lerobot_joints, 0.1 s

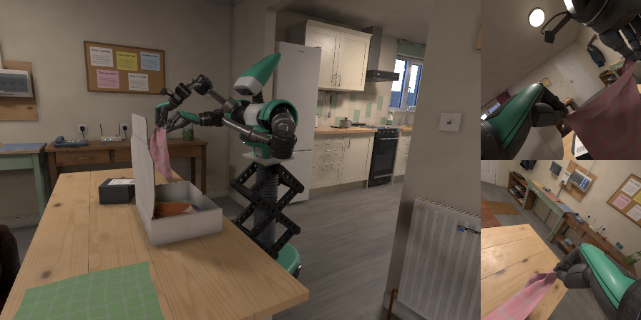R joints 138 15 -119 88 86 -97 125, 575 -108 1087, 20 -9 -98, 46 -87 17, 0, tips 14 48 122, 22 52 126, 5 48 125, -12 47 122, -28 49 109. L joints 66 58 -55 131 10 -56 66, 568 107 1083, 71 -19 -68, -66 17 -73, 0, tips 13 -48 124, 22 -51 126, 4 -48 126, -13 -47 122, -28 -49 109. Torso joints 220. Base. Camera 837 1292 1205, -46 -87 -21, -89 46 3
{"right_j1.pos": 138.2, "right_j2.pos": 15.3, "right_j3.pos": -118.9, "right_j4.pos": 88.4, "right_j5.pos": 85.7, "right_j6.pos": -97.5, "right_j7.pos": 124.6, "right_grip.pos": 0, "right_thumb_x.pos": 14.0, "right_thumb_y.pos": 48.1, "right_thumb_z.pos": 122.3, "right_index_x.pos": 22.4, "right_index_y.pos": 52.2, "right_index_z.pos": 126.2, "right_middle_x.pos": 4.5, "right_middle_y.pos": 48.1, "right_middle_z.pos": 125.1, "right_ring_x.pos": -12.3, "right_ring_y.pos": 46.6, "right_ring_z.pos": 121.9, "right_little_x.pos": -28.0, "right_little_y.pos": 48.8, "right_little_z.pos": 108.9, "left_j1.pos": 65.9, "left_j2.pos": 57.6, "left_j3.pos": -54.6, "left_j4.pos": 130.7, "left_j5.pos": 10.1, "left_j6.pos": -55.6, "left_j7.pos": 66.2, "left_grip.pos": 0, "left_thumb_x.pos": 13.1, "left_thumb_y.pos": -47.6, "left_thumb_z.pos": 123.7, "left_index_x.pos": 22.0, "left_index_y.pos": -50.7, "left_index_z.pos": 125.8, "left_middle_x.pos": 3.6, "left_middle_y.pos": -47.9, "left_middle_z.pos": 126.0, "left_ring_x.pos": -12.9, "left_ring_y.pos": -46.7, "left_ring_z.pos": 121.7, "left_little_x.pos": -27.9, "left_little_y.pos": -49.2, "left_little_z.pos": 109.2, "t1.pos": 219.6, "forward.pos": 0.0, "left.pos": 0.0, "turn_left.pos": 0.0}

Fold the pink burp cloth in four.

{"right_j1.pos": 139.5, "right_j2.pos": 16.0, "right_j3.pos": -119.6, "right_j4.pos": 90.9, "right_j5.pos": 86.8, "right_j6.pos": -97.4, "right_j7.pos": 125.8, "right_grip.pos": 0, "right_thumb_x.pos": 20.2, "right_thumb_y.pos": 78.4, "right_thumb_z.pos": 103.9, "right_index_x.pos": 18.9, "right_index_y.pos": 28.5, "right_index_z.pos": 114.2, "right_middle_x.pos": 4.9, "right_middle_y.pos": 37.5, "right_middle_z.pos": 119.1, "right_ring_x.pos": -12.3, "right_ring_y.pos": 46.5, "right_ring_z.pos": 121.9, "right_little_x.pos": -27.9, "right_little_y.pos": 48.7, "right_little_z.pos": 108.9, "left_j1.pos": 66.8, "left_j2.pos": 60.3, "left_j3.pos": -54.4, "left_j4.pos": 131.6, "left_j5.pos": 15.6, "left_j6.pos": -52.5, "left_j7.pos": 63.7, "left_grip.pos": 0, "left_thumb_x.pos": 20.1, "left_thumb_y.pos": -82.7, "left_thumb_z.pos": 103.2, "left_index_x.pos": 17.6, "left_index_y.pos": -27.1, "left_index_z.pos": 113.5, "left_middle_x.pos": 5.1, "left_middle_y.pos": -35.6, "left_middle_z.pos": 118.9, "left_ring_x.pos": -12.9, "left_ring_y.pos": -46.6, "left_ring_z.pos": 121.7, "left_little_x.pos": -27.8, "left_little_y.pos": -49.1, "left_little_z.pos": 109.1, "t1.pos": 220.4, "forward.pos": 0.0, "left.pos": -0.1, "turn_left.pos": 0.0}
